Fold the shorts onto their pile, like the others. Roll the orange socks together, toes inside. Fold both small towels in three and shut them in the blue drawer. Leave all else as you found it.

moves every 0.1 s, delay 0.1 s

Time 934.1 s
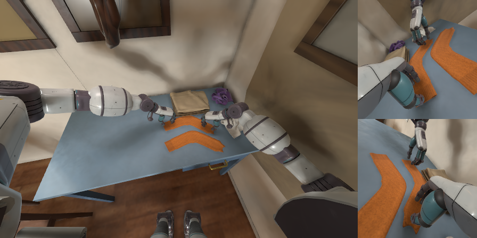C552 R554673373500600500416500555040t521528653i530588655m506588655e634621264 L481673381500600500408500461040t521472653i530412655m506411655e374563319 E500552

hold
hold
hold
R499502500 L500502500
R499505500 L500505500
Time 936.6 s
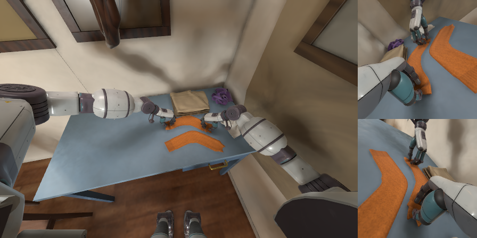C552 R553678374500600500416500555014t523546649i530577652m506583653e632622264 L482678382500600500408500461011t523452649i530424652m506419653e376566319 E500552

R498501501t501510497i500492498m500494499 L501500501t501492498i499509498m500506499
R498501501t501508497i500493498m500494499 L502501500t501492498i500508498m500505499
R498502501i499492498 L502502501t501491497i500510497m500504499
R498503501t501509497i499491498m500496500 L502504501t501490497i500511497m501504500
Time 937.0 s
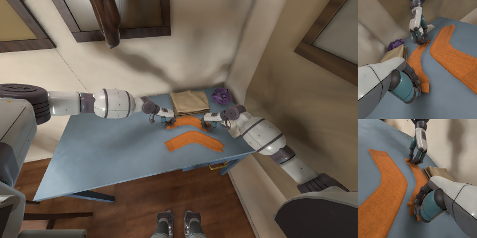C552 R553678375500600501416499555000t523554647i530572651m506575651e631623265 L482678382500600500408500461000t523446648i530427652m506426651e376566320 E500552

R498504501t501510497i499490498m500496500 L502504501t501489496i499512496m501504500
R498505501t501511496i500489497 L502504500i500513496
R499504501t502513496i500489497m500496500 L502504501t501487496i500514496m500503500
R499504501t502514495i500489496m500496499 L502503501m500503500
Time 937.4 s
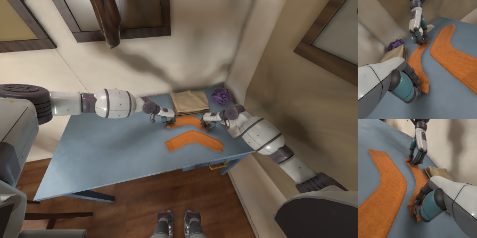C552 R552678376499600501416499555000t522553649i529569652m506571651e631623266 L483678383500600500408500461000t523446648i530428653m507430651e377567321 E500552

R498504501t502514495 L502504501t501486495
R498503502t502513495i500490497m501496499 L502504501t502485494i499515495m500503500
L502503501t502484493m500503499
Li499516494m500503499
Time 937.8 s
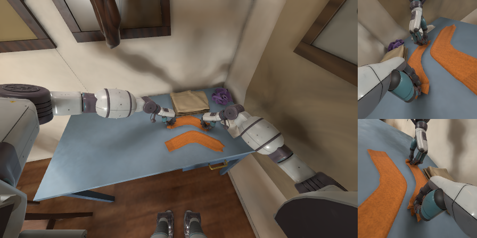C552 R551678376500600501416499555000t522556649i530567652m506569652e630623266 L484678383501600500408501461000t523447650i530429653m506432652e378567321 E500552

R499503501t503515494i499489496m500496499 L501503501t502483493m500503499
R499502501 L501502501
Lm500503499
Ri499488495m500496498
Rt503516493 Lm500503499
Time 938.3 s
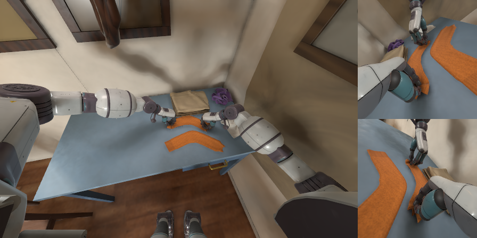C552 R551678376500600500416499555000t521555649i530567652m506568652e630623266 L484678383500600500408500461000t522447650i530429654m506433652e378567321 E500552

hold
Lt502482493i499516494
L500502500
R501500499 L500500499i500517494
R501497497 L500497497m500504499
R501493495 L501493495i500518493
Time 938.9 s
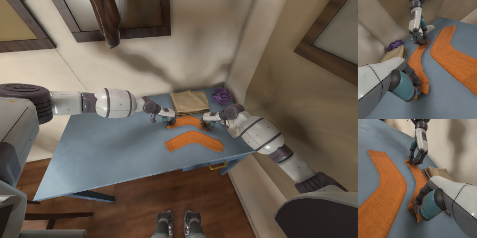C552 R551678375500600500416499555000t521555649i529567652m506568652e630623266 L484678383500600500408500461000t522447650i529429654m506434652e378567321 E500552

R502489493 L502489492t502481492m500504498
R502487491 L502487490
R502486490 L502486489
R502485490499499500500 L503485488i499518493
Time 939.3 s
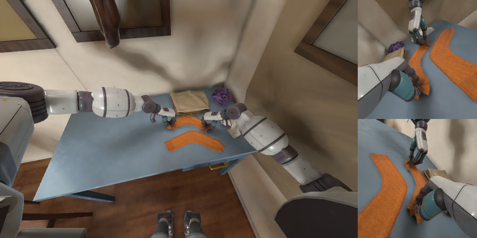C552 R552673372500600501416499555000t521556649i529567653m506568652e633622264 L485673379500600500408500461000t522447650i530429654m506434652e375564319 E500552

R503484490 L503484487500499500500
R502484490499499500500 L502485487
R502485490499498499500 L502485487m501504498e493490497
R503485490 L503485487499499500500
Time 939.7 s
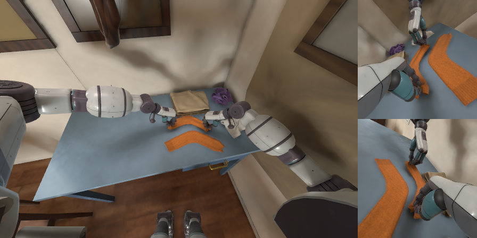C552 R552666368500600500416500554000t520556649i529567653m506566651e636619262 L486667374500600501408500460000t522447650i530429654m506434652e372562317 E500552

R503487489i500487495 L503487487499498501500
R502493488499499500500t501490504i500504502m500504503 L502493486
R501497492t501494504i500501502m500501503 L501497490
Ri500499502m500500503
